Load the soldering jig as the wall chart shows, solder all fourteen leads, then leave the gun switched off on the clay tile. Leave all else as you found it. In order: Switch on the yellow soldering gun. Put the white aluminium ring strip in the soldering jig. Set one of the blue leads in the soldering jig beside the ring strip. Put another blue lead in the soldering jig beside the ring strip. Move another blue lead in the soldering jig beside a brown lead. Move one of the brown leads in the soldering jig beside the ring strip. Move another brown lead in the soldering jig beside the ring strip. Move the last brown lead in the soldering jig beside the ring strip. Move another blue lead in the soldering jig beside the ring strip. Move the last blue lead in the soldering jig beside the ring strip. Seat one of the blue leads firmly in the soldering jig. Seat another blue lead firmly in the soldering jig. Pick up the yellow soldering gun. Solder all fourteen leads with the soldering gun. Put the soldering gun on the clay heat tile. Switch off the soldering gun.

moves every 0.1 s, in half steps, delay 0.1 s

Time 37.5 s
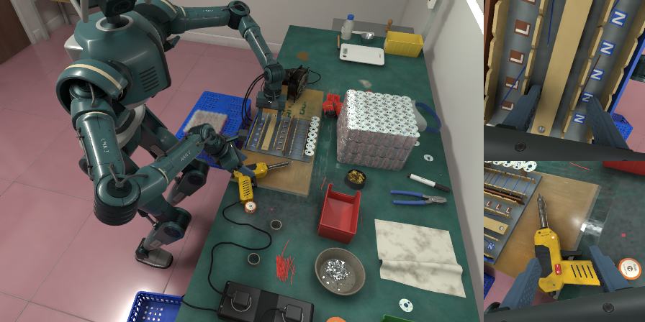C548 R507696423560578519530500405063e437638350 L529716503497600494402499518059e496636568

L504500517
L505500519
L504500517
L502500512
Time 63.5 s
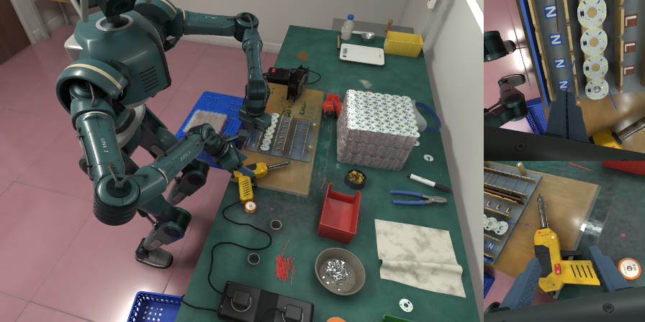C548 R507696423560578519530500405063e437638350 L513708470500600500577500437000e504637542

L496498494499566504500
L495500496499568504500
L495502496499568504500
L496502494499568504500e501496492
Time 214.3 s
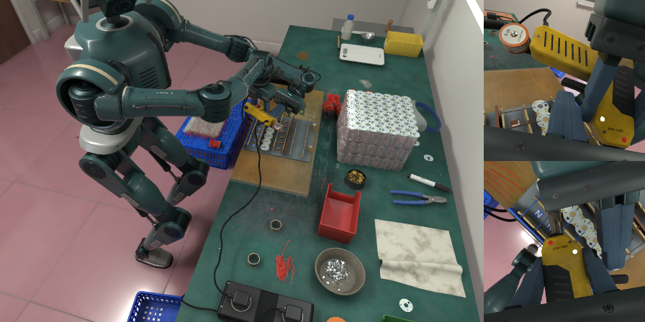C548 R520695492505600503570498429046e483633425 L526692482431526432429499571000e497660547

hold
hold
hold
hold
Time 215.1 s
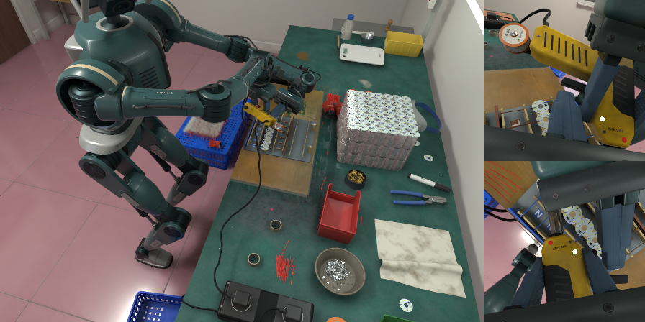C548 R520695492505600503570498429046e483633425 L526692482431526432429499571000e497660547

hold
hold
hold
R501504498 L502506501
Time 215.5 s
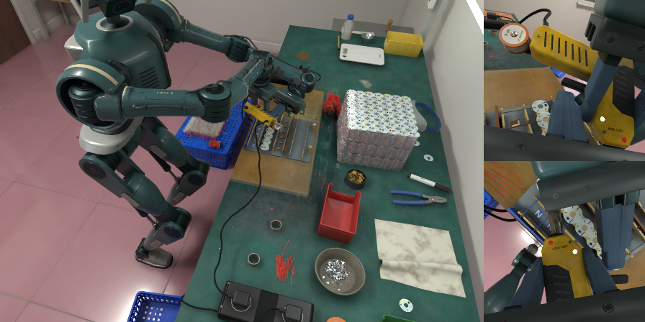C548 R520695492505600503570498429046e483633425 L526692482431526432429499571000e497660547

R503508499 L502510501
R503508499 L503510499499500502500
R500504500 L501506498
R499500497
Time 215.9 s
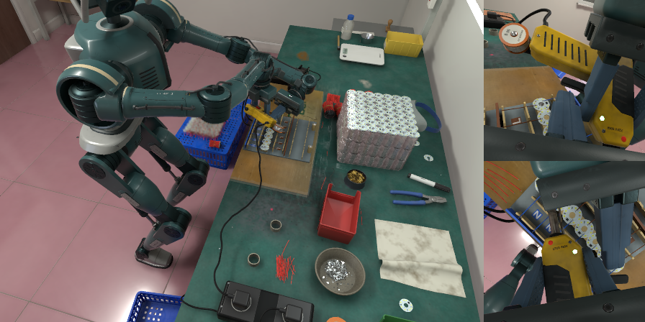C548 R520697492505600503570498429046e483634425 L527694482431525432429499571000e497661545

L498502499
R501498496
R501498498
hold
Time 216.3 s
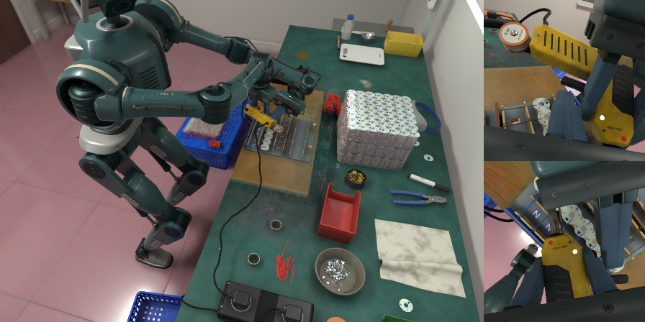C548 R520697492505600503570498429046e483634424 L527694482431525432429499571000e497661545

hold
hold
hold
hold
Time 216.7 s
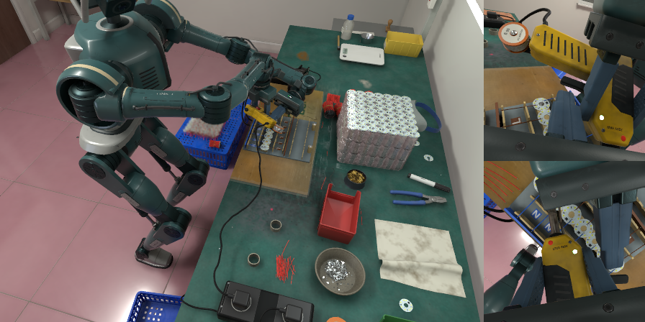C548 R520697492505600503570498429046e483634424 L526694482431525432429499571000e497661545

hold
hold
hold
hold
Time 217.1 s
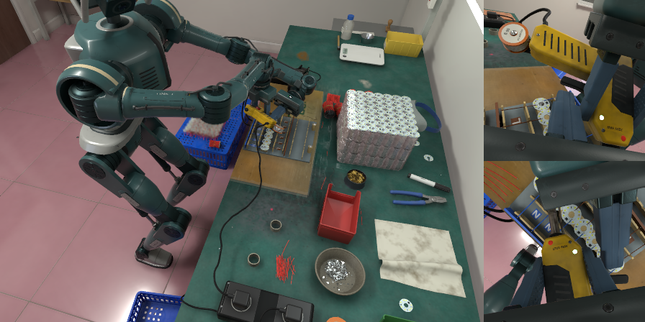C548 R520697492505600503570498429046e483634424 L527694482431525432429499571000e497661545

hold
hold
hold
hold
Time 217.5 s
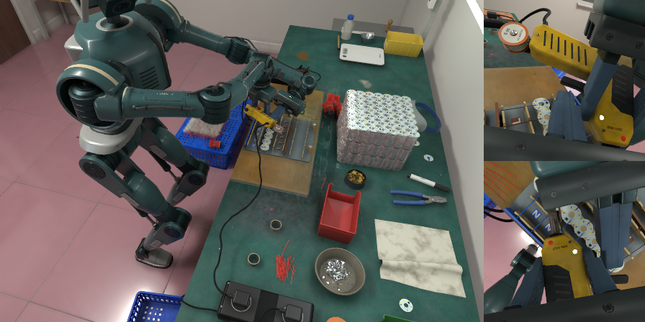C548 R520697492505600503570498429046e483634424 L527694482431525432429499571000e497661545

hold
hold
hold
hold
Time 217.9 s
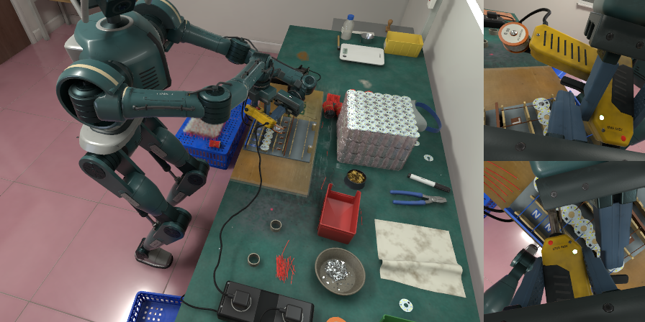C548 R520697492505600503570498429046e483634424 L527694482431525432429499571000e497661545

hold
hold
R499498502
L500498500
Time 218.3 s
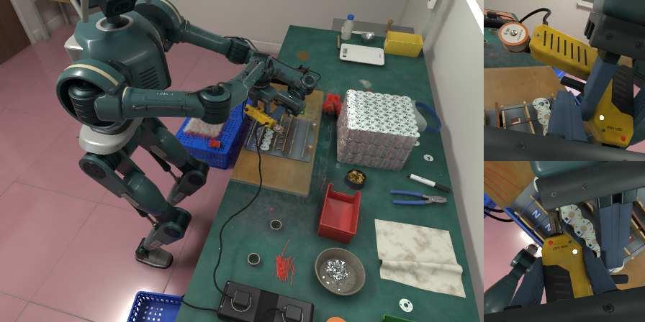C548 R520697492505600503570498429046e483634424 L527694482431525432429499571000e497661545

R499496502 L501498503
R500492500 L501492503
R500486500 L498488499
R493488497 L483480489e500494526
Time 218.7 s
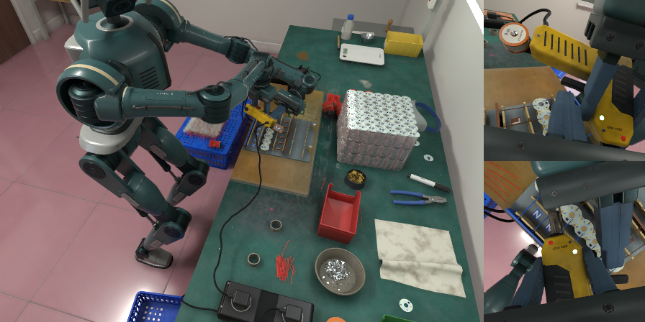C548 R520697492505600503570498429046e483634425 L527693482431525432430499571000e497661545

R486492497497500501500 L471478480
R483496495 L470484484
R484498496 L478494491498500499500
R490500498 L495506502
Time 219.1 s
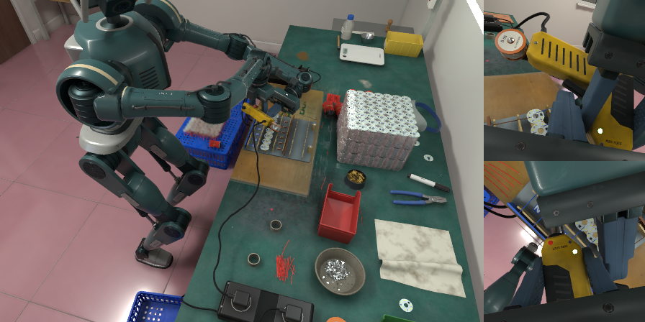C548 R517695491505600502570498429046e483633423 L522690479431525432429499571000e496660551

L510514513
L511512511
R500500500 L505506504
hold
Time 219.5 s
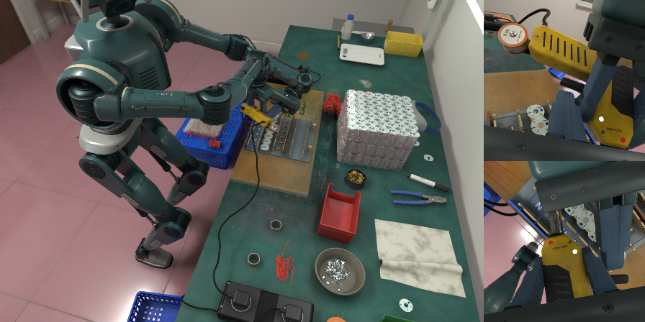C548 R517695491505600502570498429046e483633422 L523692481431525432429500571000e495661551

hold
hold
hold
hold
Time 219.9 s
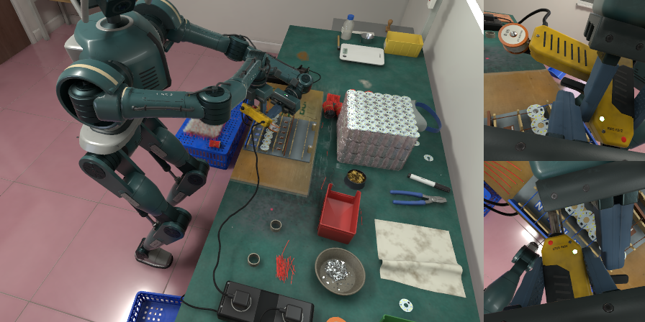C548 R517695491505600502570498429046e483633422 L523692481431525432430500571000e495661551

hold
hold
R498504499 L500506500
R499508497 L498510499
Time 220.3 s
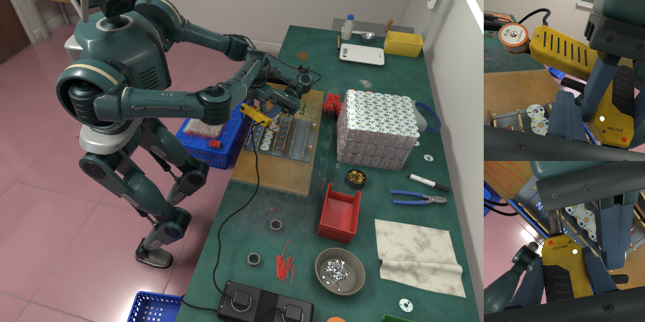C548 R517695491505600502570498429046e483633422 L523692481431525432429500571000e495661551

R501510498 L498510499
L500506500
R500502500e498494499 L501504498
R499500497e499494497 L499502497
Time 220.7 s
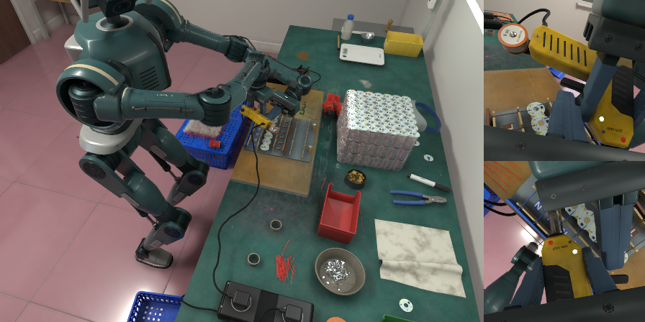C548 R517697491505600502570498429046e483634422 L523694481431525432429500571000e495662550

Re500496494 L499500497
R499498497498500499500
hold
hold
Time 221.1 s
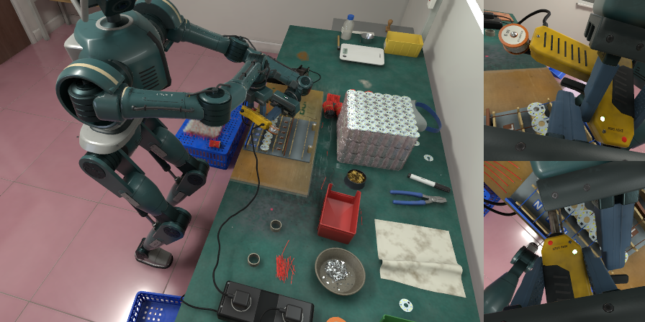C548 R516698491505600503570498429046e483634422 L523694480431525432429500571000e495662549

hold
hold
hold
hold
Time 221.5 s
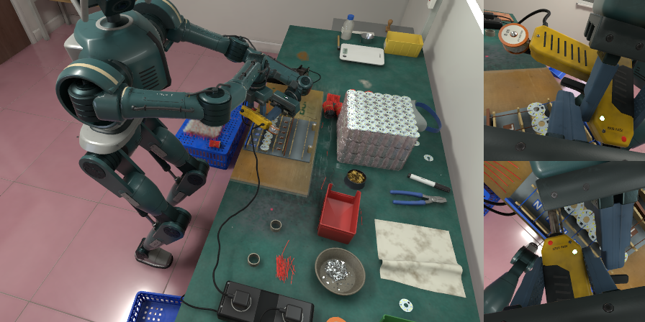C548 R516698491505600503570498429046e483633422 L523694480431525432429500571000e495662549

hold
hold
hold
hold
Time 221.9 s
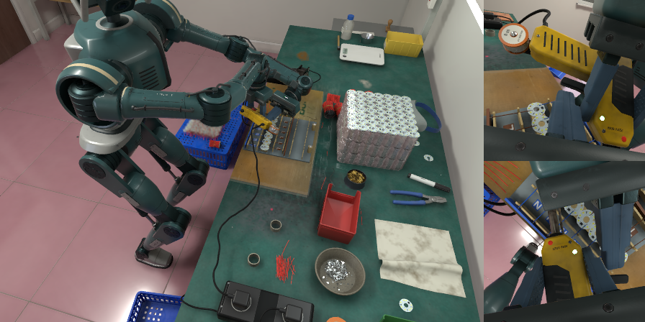C548 R516698491505600503570498429046e483633422 L523694480431525432429500571000e495661549

R500498500
hold
L499500502
hold
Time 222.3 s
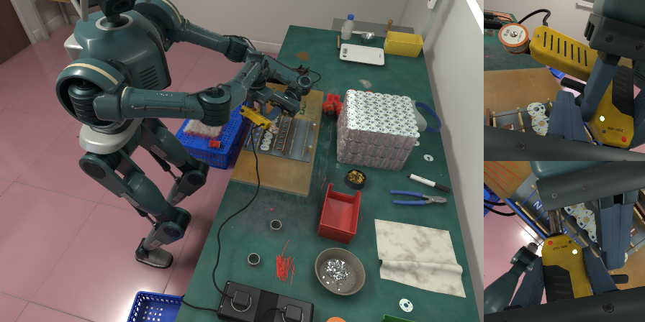C548 R516698491505600503570498429046e483633422 L523694480431525432429500571000e495661549

hold
R500498500
hold
hold
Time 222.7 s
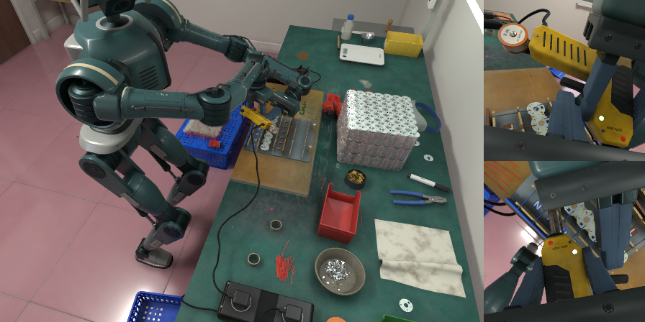C548 R516698491505600503570498429046e483633422 L523694480431525432429500571000e495662549

hold
hold
R499498502
R499496502 L500498500
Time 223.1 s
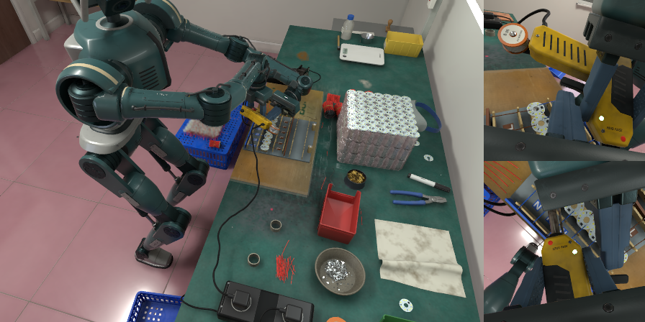C548 R516698491505600503570498429046e483633422 L523694480431525432429500571000e495662549

R499492502 L500494500
R501486498 L499486497
R503488488 L493480480
R503492475 L490476461
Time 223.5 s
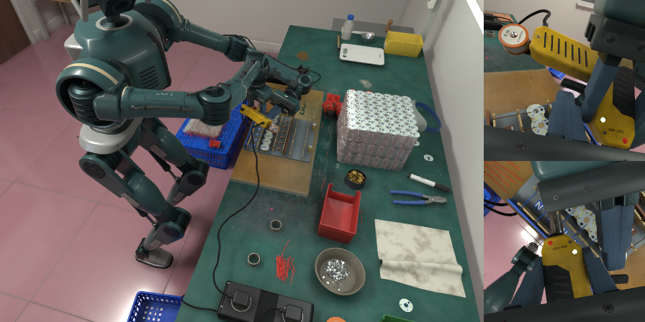C548 R516696491505600503570498429046e483633422 L523692480431525432429500571000e495661550

R506496468 L491484458
R505500472 L501494466
R504502484 L510506487
L515514506
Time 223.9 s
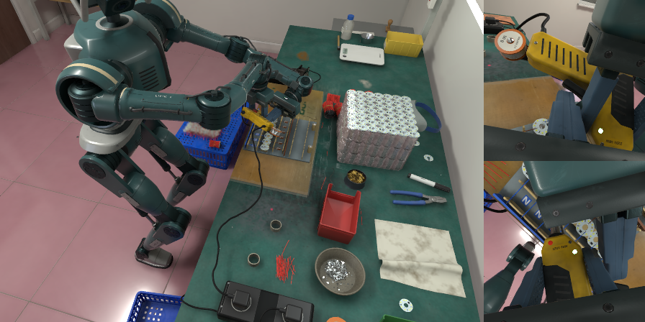C548 R517695485506600502570497429046e483632417 L522690473431525432429500571000e496661547

L511512511
R498500499
L499502502
hold
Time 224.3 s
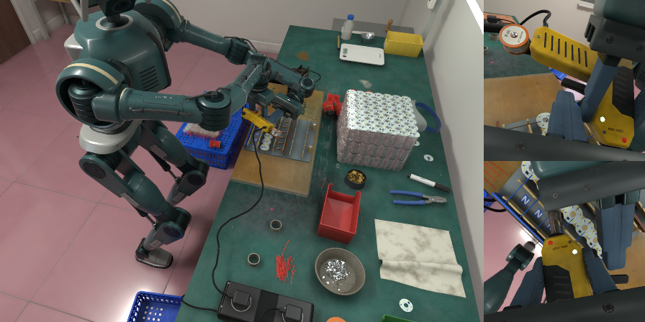C548 R517696485505600503570498429046e483633416 L524692474431525432429500571000e497661544

hold
hold
hold
hold
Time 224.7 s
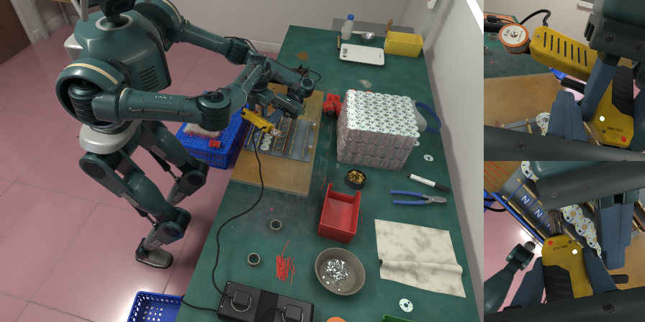C548 R517696485505600503570498429046e483633416 L524692474431525432429500571000e496661544

hold
R500496500499500502500
R501496503 L501498503
R505496515 L505498515
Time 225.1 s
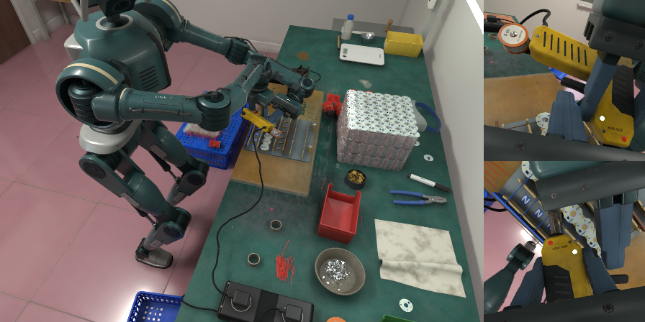C548 R518695485505600503570499429046e483633416 L524692474431525432429500571000e496661544

R508496529497500501500 L508496529
R509498536 L509500536
R508500533e500496543 L509502536
R504500521e500496528 L506502522
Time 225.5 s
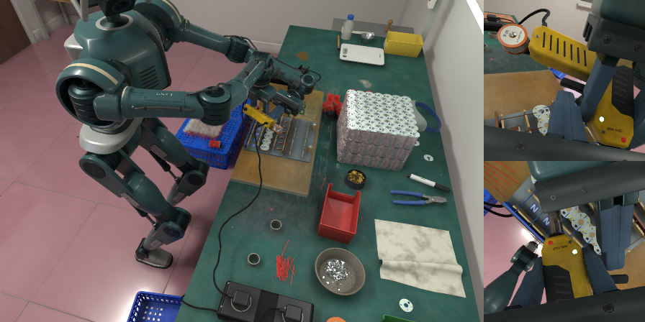C548 R519695490504600502570499429046e483633422 L525692479431525432429500571000e496661546

Re501494513
R500498500498500499500 Le506494502
hold
R500496500
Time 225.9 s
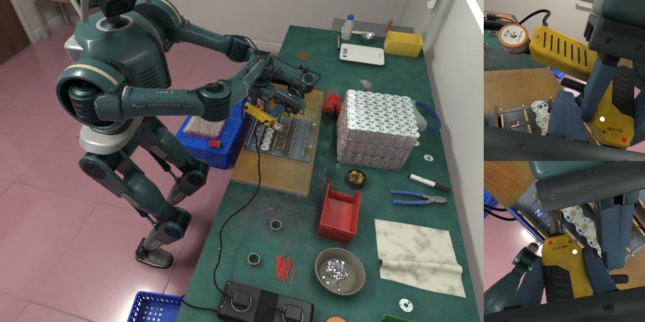C548 R520696492504600502570499429046e483632425 L526692482431525432430500571000e497660547

hold
hold
hold
hold
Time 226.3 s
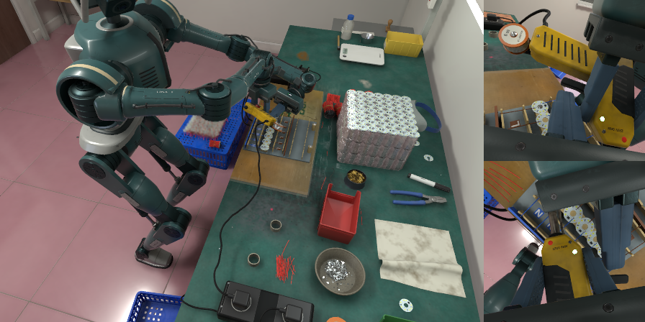C548 R520695493504600502570499429046e483632425 L526692482431525432429500571000e497660547

hold
R503504499 L503504499
R503508497 L504510500
R503508499 L503510499
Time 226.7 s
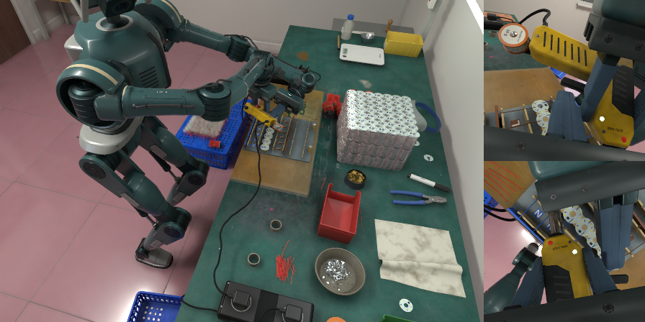C548 R520696492504600502570499429046e483632425 L526693482431525432429500571000e497660547

R501504498 L501506498
L499504497
R500500496 L500502496
hold
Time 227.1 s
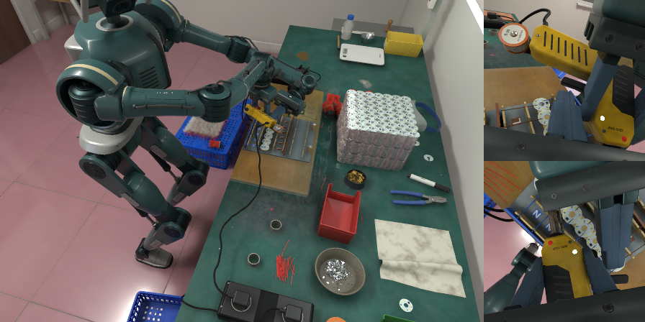C548 R520697492504600502570499429046e483633425 L526694482431525432430500571000e497660545

hold
hold
hold
hold
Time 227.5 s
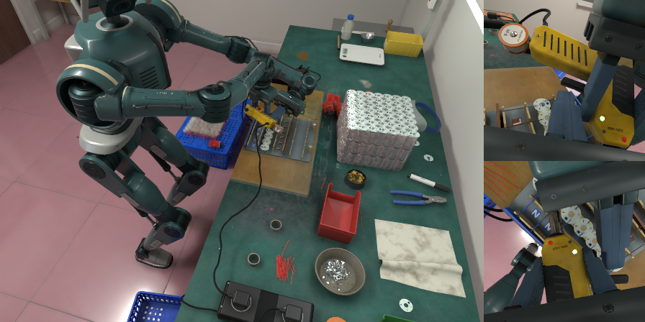C548 R520697492504600502570499429046e483633425 L527694481431525432429500571000e497660545

hold
hold
hold
hold
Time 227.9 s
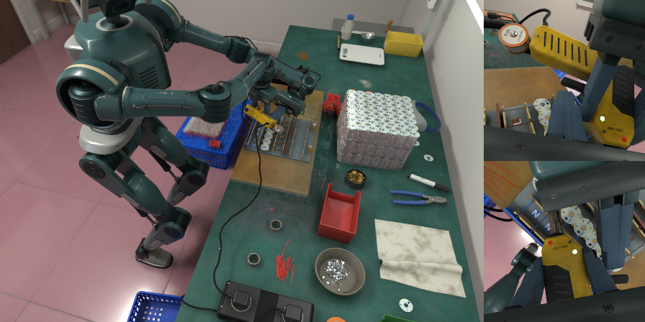C548 R520697492504600502570499429046e483633425 L527694481431525432429500571000e497660545

hold
hold
hold
hold
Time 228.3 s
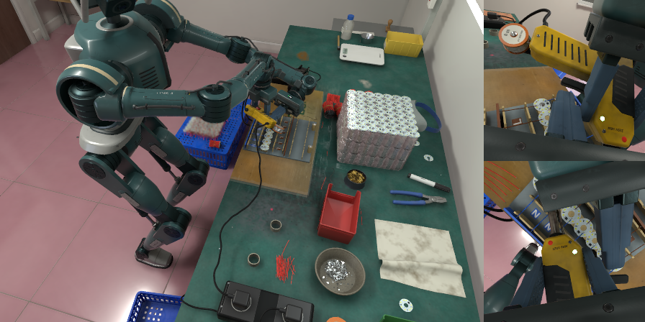C548 R520697492504600502570499429046e483633425 L527694481431525432429500571000e497660545

hold
hold
hold
L499500502
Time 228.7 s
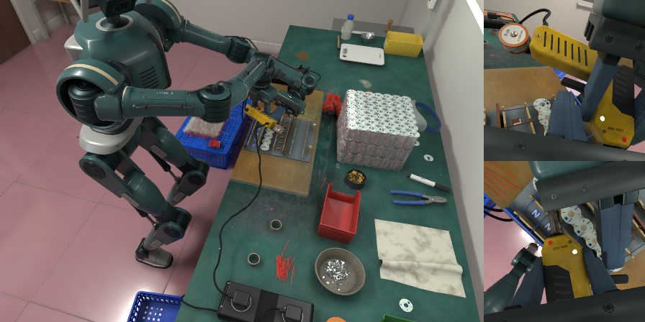C548 R520697492504600502570499429046e483633425 L527694481431525432429500571000e497660545

R499498502
hold
hold
hold
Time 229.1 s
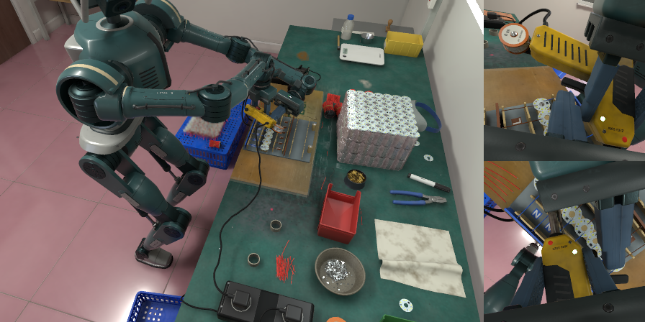C548 R520697492504600502570499429046e483633425 L527694481431525432429500571000e497660545

hold
hold
hold
hold
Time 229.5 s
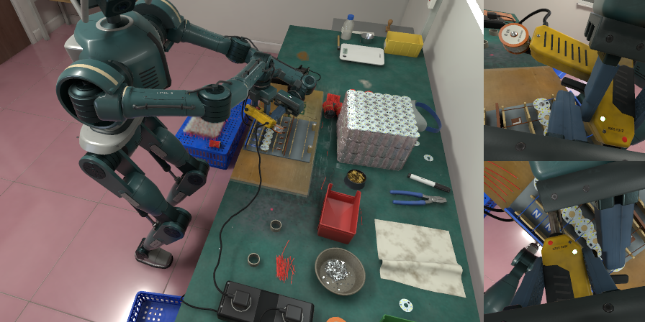C548 R520697492504600502570499429046e483633425 L527694481431525432429500571000e497660545

hold
hold
hold
hold
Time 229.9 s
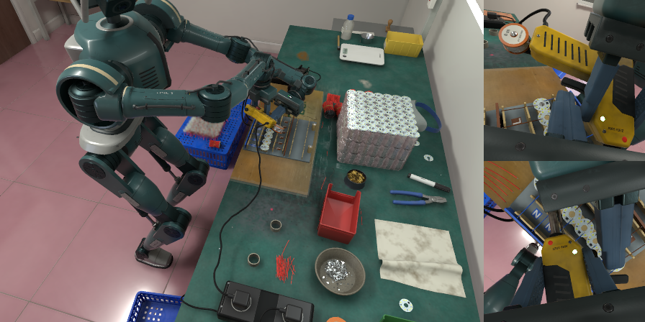C548 R520697492504600502570499429046e483633425 L527694481431525432429500571000e497660545

hold
hold
hold
hold
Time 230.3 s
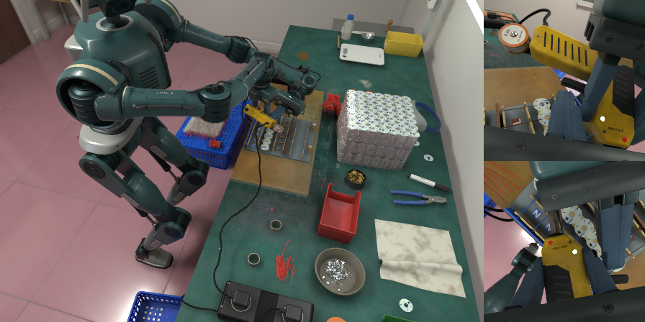C548 R520697492504600502570499429046e483633425 L527694481431525432429500571000e497660545

hold
R500496500 L499498502
hold
R499490502 L501494503
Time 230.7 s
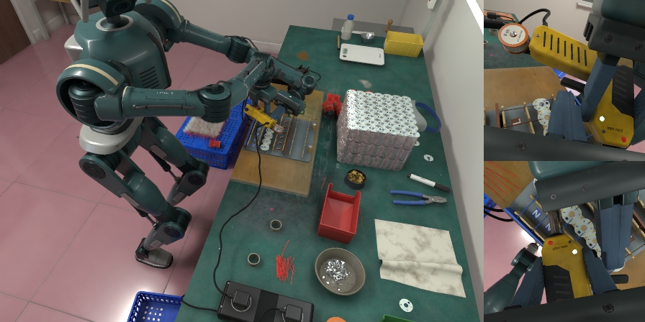C548 R520697492504600502570499429046e483633425 L526694482431525432430500571000e497660545

R498488499 L499488497
R495488485 L486480477
R490492470 L473478455
R489496463 L474486451
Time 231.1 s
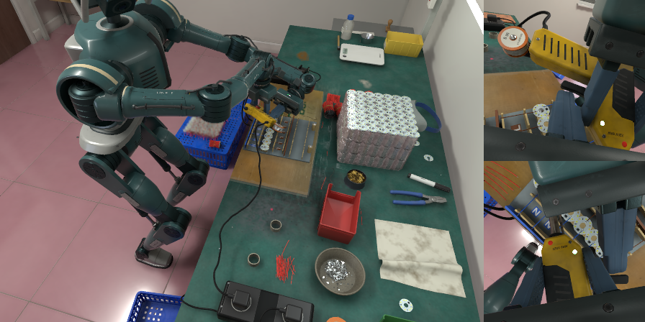C548 R519696490504600502570499429046e483633424 L525691479431525432429500571000e497660547

R490498466 L482494460
R493500480 L491498475
L494498489
hold
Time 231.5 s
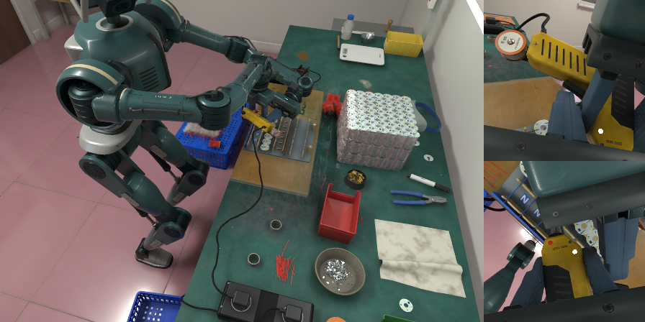C548 R517695484504600502570498428046e483632417 L522690472431525432429500571000e496661547

hold
hold
L507508505
L514514512
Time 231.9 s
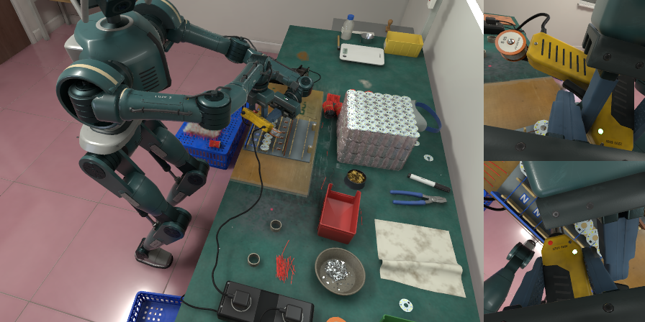C548 R517695484504600502570498428046e483632417 L522690472431525432429500571000e496661547

L511512511
L504506506
hold
hold
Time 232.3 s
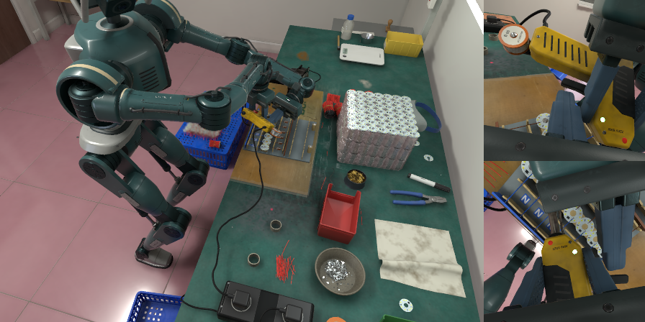C548 R517696485504600502570499429046e483632417 L524692474431525432430500571000e497661545

hold
hold
hold
hold
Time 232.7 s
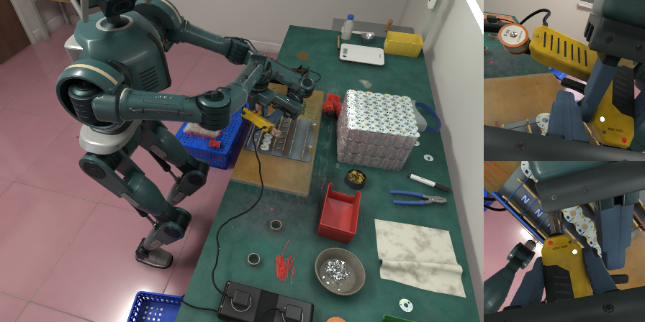C548 R517696485504600502570499429046e483632417 L524692474431525432429500571000e497661545

R503504499 L503506499
R503508497 L505510498
R503508497 L503510497
R501506498 L501506498
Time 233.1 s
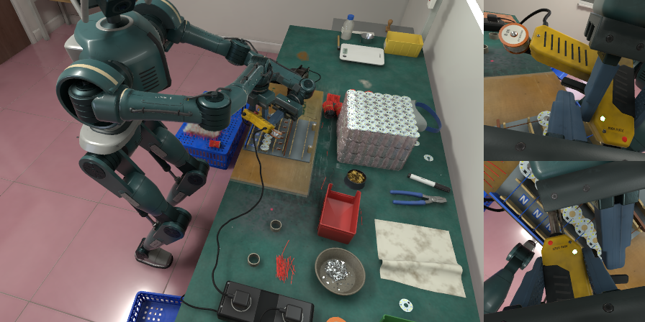C548 R518697484504600502570499429046e483633417 L525694474431525432429500571000e497661543

hold
R499500497 L499502497
hold
hold
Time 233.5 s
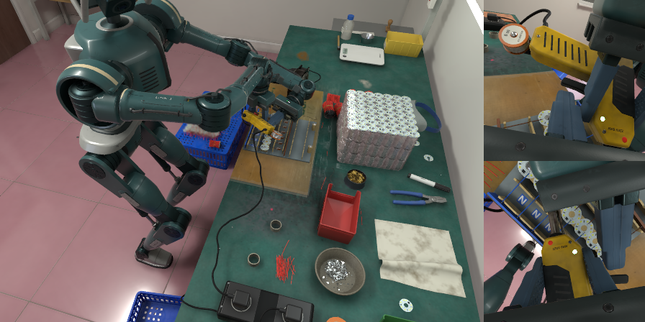C548 R518698484504600503570499429046e483634416 L524694473431525432430500571000e497662542

hold
hold
hold
hold
